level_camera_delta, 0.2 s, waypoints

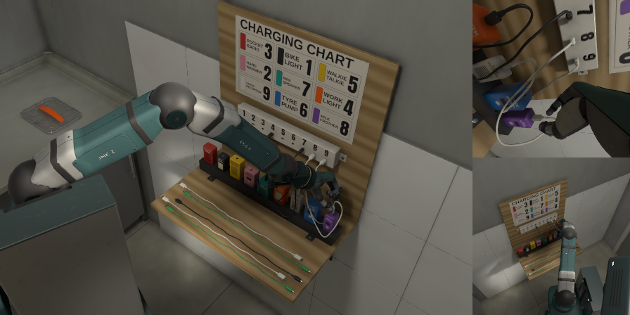R 272 995 898, 45 84 -30, 65 -8 76, 8, tips 16 30 125, 15 63 125, 6 43 74. Base. Camera 1989, 0 67 74, 100 0 0

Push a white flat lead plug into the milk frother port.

R500501501500500500492t499506500i500495500m500500500 B500500500
